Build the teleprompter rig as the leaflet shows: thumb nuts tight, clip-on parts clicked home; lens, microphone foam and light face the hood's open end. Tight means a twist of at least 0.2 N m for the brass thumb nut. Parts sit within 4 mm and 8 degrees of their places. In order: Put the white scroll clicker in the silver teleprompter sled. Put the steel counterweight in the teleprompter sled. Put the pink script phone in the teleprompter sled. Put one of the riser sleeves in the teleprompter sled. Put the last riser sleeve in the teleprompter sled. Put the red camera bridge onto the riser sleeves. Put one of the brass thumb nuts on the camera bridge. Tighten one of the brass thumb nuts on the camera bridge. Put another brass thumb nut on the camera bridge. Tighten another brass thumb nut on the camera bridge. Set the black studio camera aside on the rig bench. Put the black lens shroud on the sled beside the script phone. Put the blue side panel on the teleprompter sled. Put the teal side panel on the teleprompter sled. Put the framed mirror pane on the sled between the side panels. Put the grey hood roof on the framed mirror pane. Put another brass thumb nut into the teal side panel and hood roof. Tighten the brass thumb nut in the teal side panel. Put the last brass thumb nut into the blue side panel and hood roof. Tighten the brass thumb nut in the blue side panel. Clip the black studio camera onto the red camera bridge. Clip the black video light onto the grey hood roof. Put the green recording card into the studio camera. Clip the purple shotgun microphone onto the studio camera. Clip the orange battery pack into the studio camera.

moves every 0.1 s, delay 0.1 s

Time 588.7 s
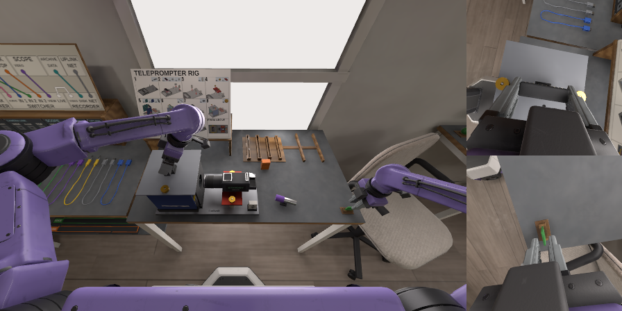C551 R621665320500600500500500600018e631559254 L439618338447585499498500600077e397560295 E500552

R501519499
R501519499 L500501500
R500517500
R500512500 L499499500
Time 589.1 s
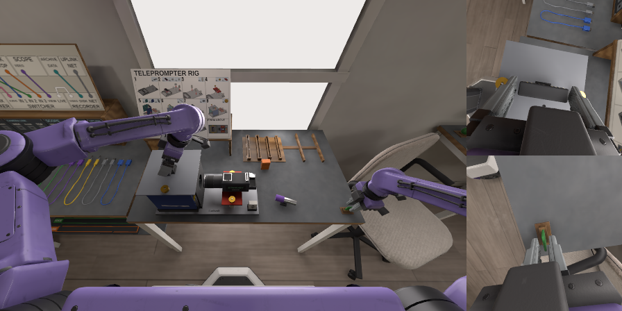C551 R622671320500600500499500600018e630561256 L439618338447585499498500600091e397560295 E500552

R500508500 L499488500
R499504500500500500482 L500475500500499499500
L502461499501494493500
R500501500 L503454498501488487500
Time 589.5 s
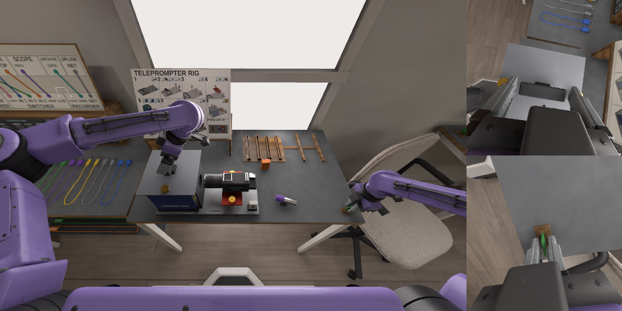C551 R622673320500600500499500600003e630562258 L439614338448585499497500600091e397558294 E500552

R500501500 L505457498503480479500
L506464499504475474500
L507473500507472471500
R500499500 L507479502509471471500
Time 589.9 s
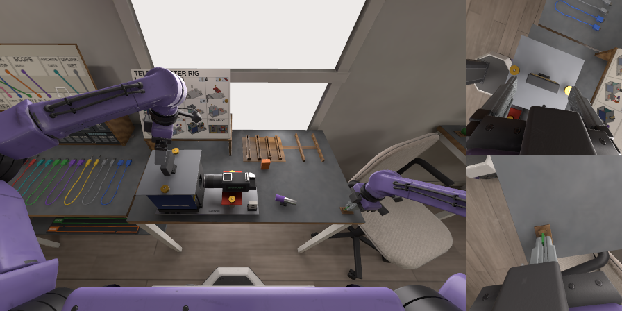C551 R622673320500600500499500600002e630562259 L440601338469595493476499597091e393551290 E500552

R500488500 L507488502509475475500
R498474500501501500500e505498480 L505495502508481481500e479515483
R485460503501506500500e503488482 L503499501505488489500e486513489
R470454505500512500500e498477492
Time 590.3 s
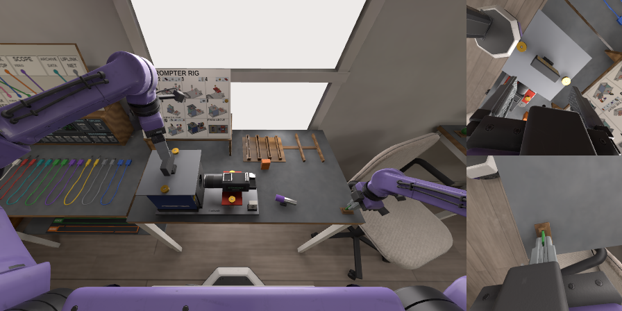C551 R621669320500600500499500600002e630561256 L443597338497600499451500587091e385554282 E500552

R455457508499518500500 L500500500501498498500
R446465509499522500500
R440473510499524501500
R437477511499525501500e477468533
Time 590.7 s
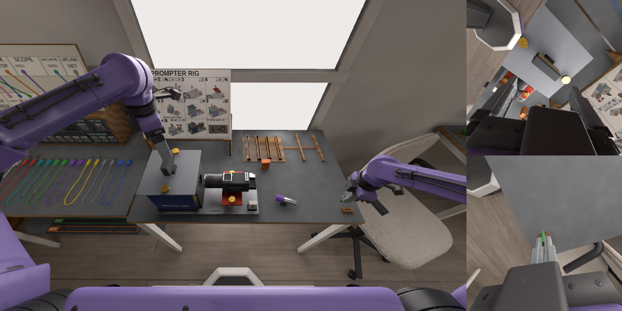C551 R608656322501600500519499598002e629553257 L443597338500600500448500585091e383556281 E500552

R437479511500526501500e474470534
R436479511500526501500e470471535
R436480511500526501500e466471535 L500500500
R436480511500526501500e462472534
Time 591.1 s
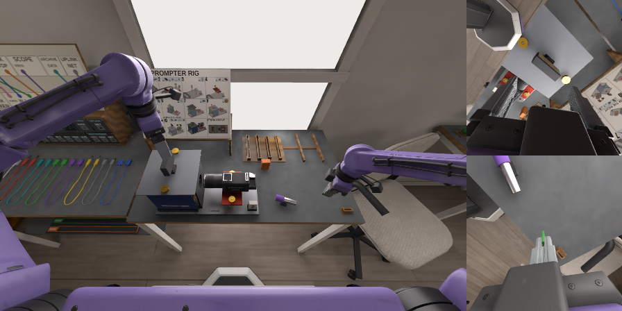C551 R587649326500600500546500589002e620542268 L443597338500600500448500585091e383556281 E500552

R436480511500526501500e459473532
R436480511500526501500e456475530
R436480511500525501500e454476527
R437480511500526501500e452479525
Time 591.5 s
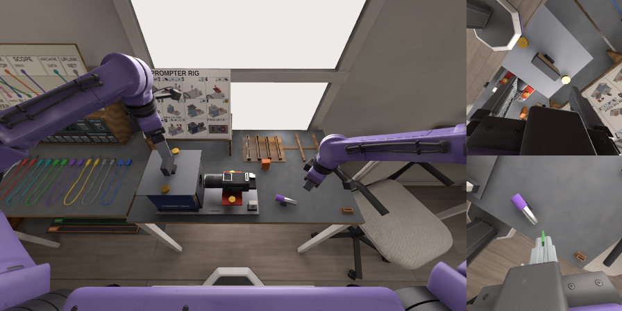C551 R567642329500600500570499572002e607533278 L443597338500600500448500585091e383556281 E500552

R437480511500526501500e451481521
R437480511500526501500e450483518
R436480511500525501500e449485516
R436480511500525500500e449487513
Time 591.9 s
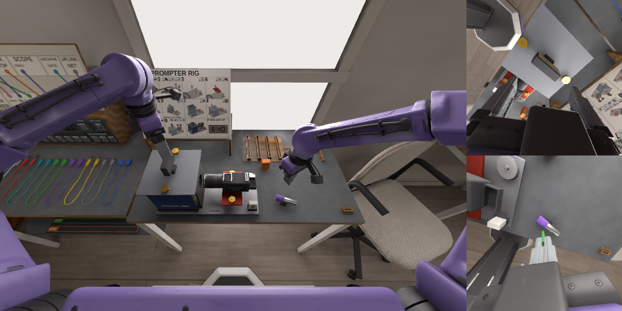C551 R547636333500600500587500549002e591526285 L443597338500600500448500585091e383556281 E500552

R437480511500525500500
R437482511500526500500
R437488511500526501500
R440496510500525501500
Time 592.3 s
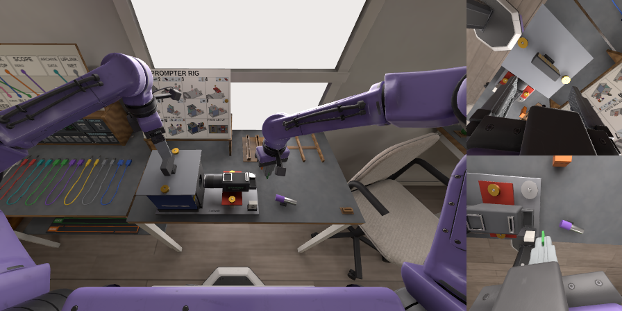C551 R527630336501600500598499522002e574522289 L443597338500600500448500585091e383556281 E500552

R454509508500519501500
R470519506501512501500e472513512
R486519503
hold
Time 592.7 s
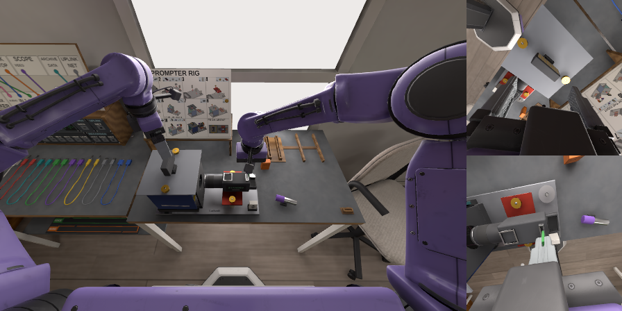C551 R513633339501600500600499502002e559524292 L443597338500600500448500585091e384556281 E500552

hold
R500500499500500500500
R500500499
hold
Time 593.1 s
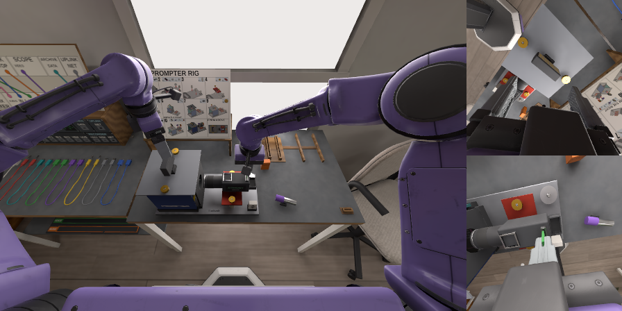C551 R511634339500600500600500501002e558525294 L443597338500600500448500585091e383556281 E500552

R501502500
R501505500499500501500
R502507500
R501507500
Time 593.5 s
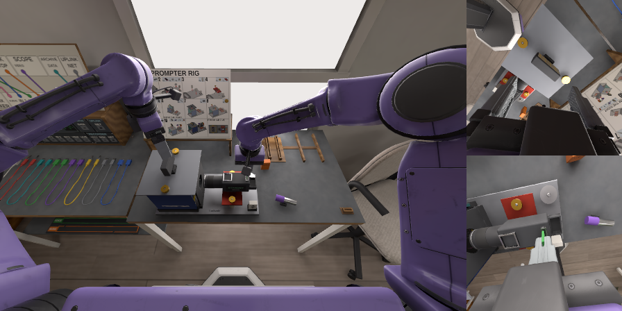C551 R512635339500600500600500501002e558526294 L443597338500600500448500585091e383556281 E500552

R501506500
R500505500
R500504500
hold
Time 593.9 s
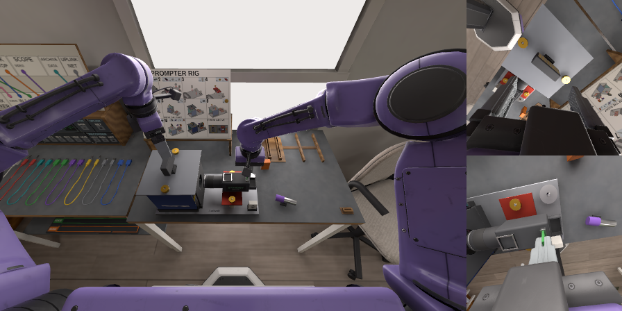C551 R512637339499600499600501501002e558527295 L443597338500600500448500585091e383556281 E500552

hold
R500502500
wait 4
R499502500
R499503500
R499505500
R499507500
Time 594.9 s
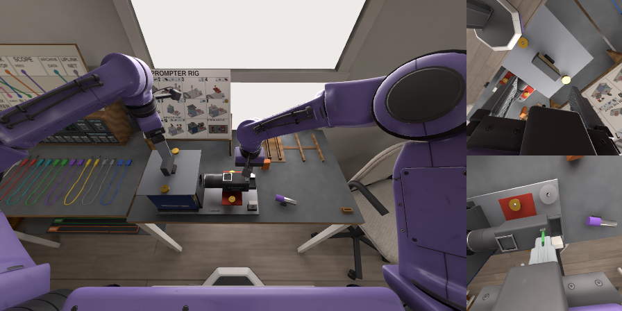C551 R512638339499600499600501501002e557527295 L443597338500600500448500585091e383556281 E500552

R499508500
R499508500
R499506500500500500500
hold
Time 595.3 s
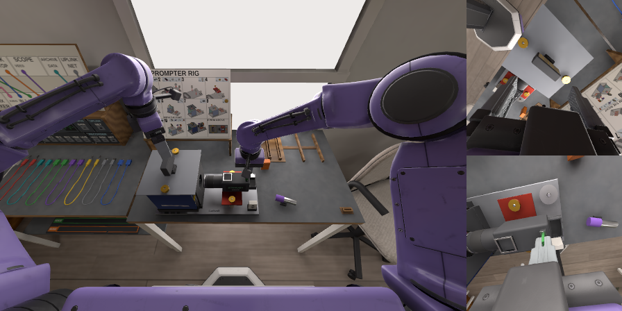C551 R512639339500600500600500501002e557528296 L443597338500600500448500585091e383556282 E500552

hold
hold
R499501500
R499499500
R499498501
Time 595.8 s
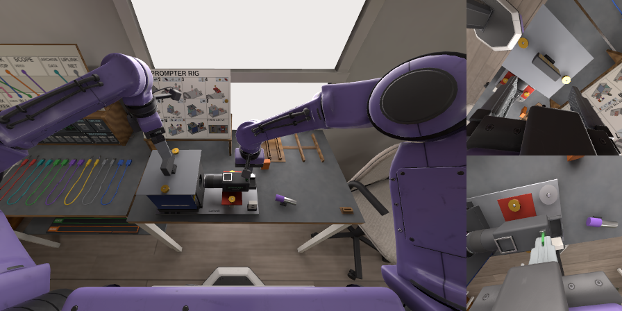C551 R512639339500600500600500501002e556528296 L443597338500600500448500585091e383556282 E500552

R499498502
R499500502
R499502502
R499503502
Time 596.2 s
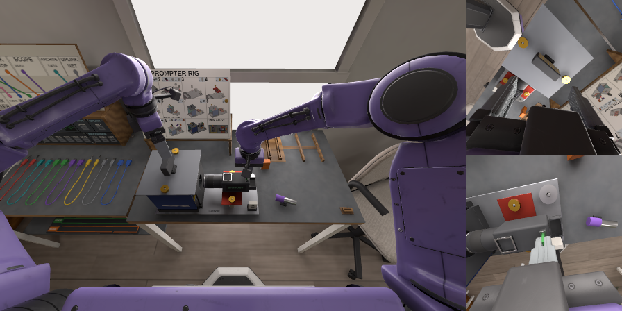C551 R512639339500600499600500501002e557528296 L443597338500600500448500585091e383556281 E500552

R499504502
R499505502
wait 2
R499501502
R499499502
R499498502
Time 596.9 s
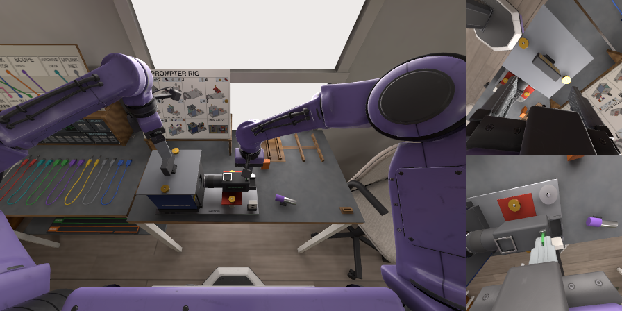C551 R512639339500600499600500501002e556528296 L443597338500600500448500585091e383557282 E500552

hold
R499500502
R499502502
R499503502
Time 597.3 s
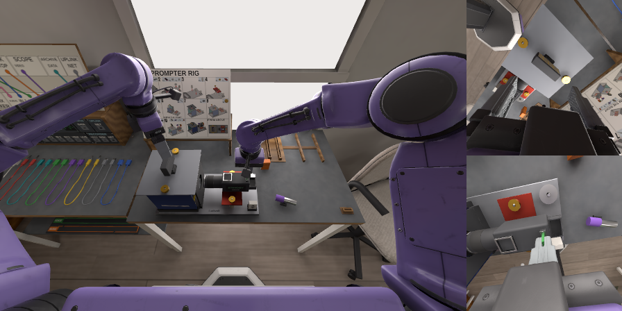C551 R512639339500600499600500501002e556528296 L443597338500600500448500585091e383556281 E500552

R499504502
R499505502
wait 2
R500506502
R500507501
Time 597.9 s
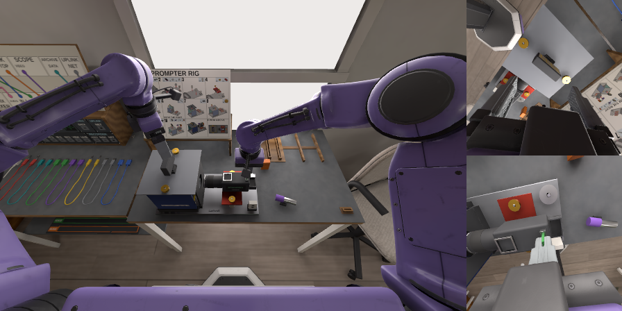C551 R512639339500600499600500501002e556528296 L443597338500600500448500585091e383557282 E500552

R500509501
R500510501
hold
hold
R500508501500500500500
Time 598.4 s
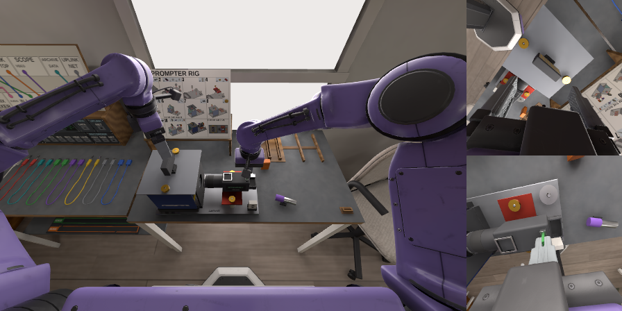C551 R512639340500600500600500501002e556528297 L443597338500600500448500585091e383557282 E500552

R500507501
R500506501
R500505501
R500504501
hold
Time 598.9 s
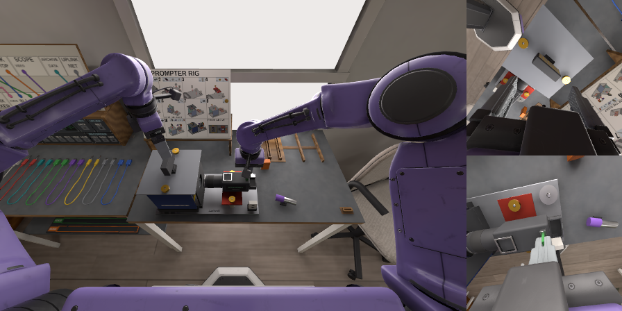C551 R512639339500600500600500501002e556528296 L443597338500600500448500585091e383556282 E500552

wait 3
R500501501
R500498501
hold
hold
R500498501
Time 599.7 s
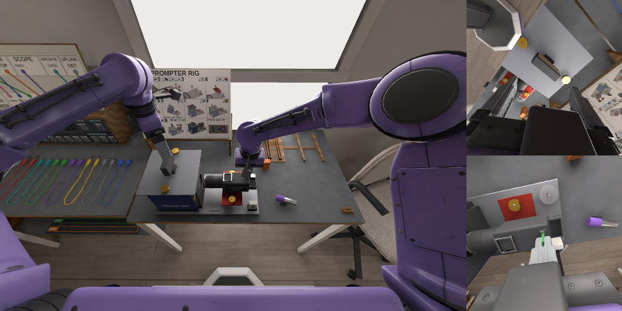C551 R512639338500600499600500501002e557527295 L443597338500600500448500585091e383556281 E500552

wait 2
R500498502503500500500
R500498502505499500500
R500500502
R500502502504500500500
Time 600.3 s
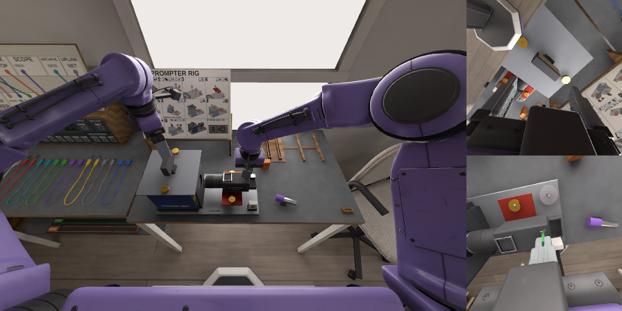C551 R512639339500600501600500501002e556527295 L443597338500600500448500585091e383556281 E500552

R500503502
R500505502
Re501503502
hold
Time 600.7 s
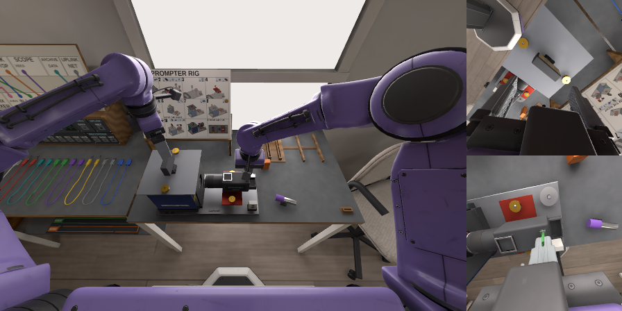C551 R512639339500600504600500501002e555526294 L443597338500600500448500585091e383557282 E500552

hold
hold
hold
hold
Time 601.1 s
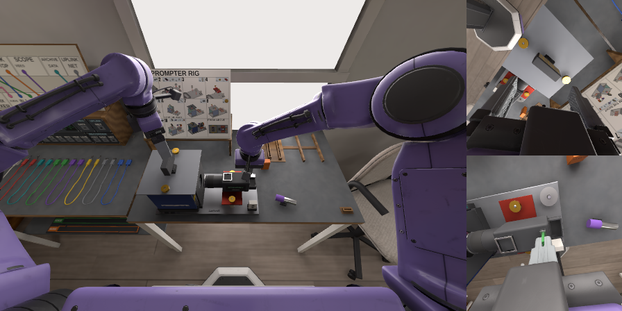C551 R512639339500600504600500501002e556526295 L443597338500600500448500585091e383556282 E500552

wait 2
R500506502
R500508502
R500510502
R500511502
R500512502
R500513502
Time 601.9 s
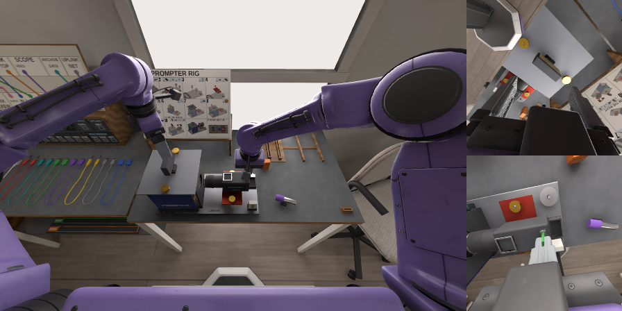C551 R512639339500600504600500501002e556527296 L443597338500600500448500585091e383557282 E500552

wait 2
R500510502
R500507502
R500506502
hold
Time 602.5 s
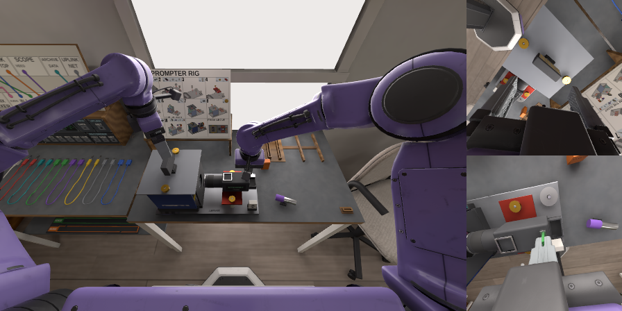C551 R512639339500600504600500501002e556527295 L443597338500600500448500585091e383557282 E500552

R500508503
R500510503
R500511503
R500513503
